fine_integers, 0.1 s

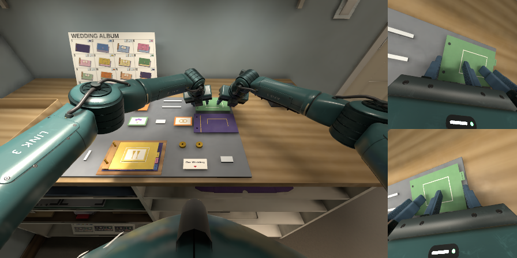R 706 -144 32, 57 17 -80, -1 -98 -21, 50. L 706 -29 33, 57 -15 -81, 0 -98 19, 51. Base. Head 0 44. Camera 111 0 435, 72 0 -69, 0 -100 0
70609,-14400,3174,-28082,1040,-8815,5045,70639,-2925,3346,28267,871,8893,5060,0,0,0,10,7662

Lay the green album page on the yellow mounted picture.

70610,-13848,3674,-28031,993,-8805,4991,70543,-3508,3848,28220,835,8863,5004,1,-5,0,-17,7668
